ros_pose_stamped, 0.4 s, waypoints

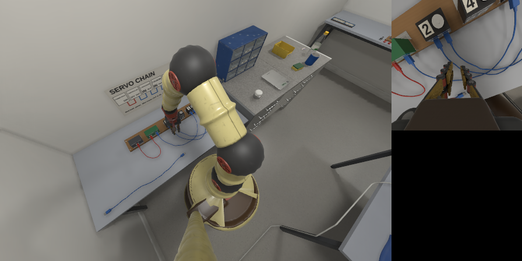R 481 28 893, 1 -1 -100, -36 -93 0, 21. Base. Camera 30 157 1728, 39 -26 -88, -55 -84 0
pose: {position: {x: 0.4809, y: 0.0283, z: 0.8934}, orientation: {x: 0.983, y: -0.181, z: 0.005, w: 0.002}}
gripper: {position: 0.0209}
base: {forward: 0.0000, left: 0.0000, turn_left: 0.000}

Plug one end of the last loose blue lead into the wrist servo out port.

pose: {position: {x: 0.4084, y: 0.0488, z: 0.8900}, orientation: {x: 0.873, y: -0.487, z: 0.002, w: -0.002}}
base: {forward: 0.0001, left: -0.0004, turn_left: 0.000}
